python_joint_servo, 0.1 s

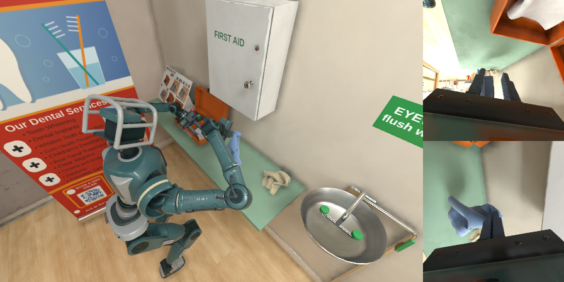R joints 110 46 -76 118 -107 84 -29, 494 -128 283, 73 17 -66, 64 15 75, 2. L joints 82 66 -74 120 103 -50 -33, 453 131 142, 33 -71 -63, 94 22 24, 36. Torso joints 263. Base. Camera -4 -684 935, 41 60 -69, 81 -59 -4
right.servo_j([1.920, 0.797, -1.328, 2.056, -1.862, 1.460, -0.515])
right.gripper.move(0.002)
left.servo_j([1.427, 1.149, -1.283, 2.091, 1.804, -0.864, -0.580])
left.gripper.move(0.036)
torso.move(0.263)
base.move(0.000, 0.000, 0.000)

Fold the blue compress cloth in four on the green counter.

right.servo_j([1.951, 0.788, -1.295, 2.032, -1.820, 1.469, -0.561])
right.gripper.move(0.000)
left.servo_j([1.372, 1.138, -1.254, 2.047, 1.932, -0.823, -0.666])
left.gripper.move(0.039)
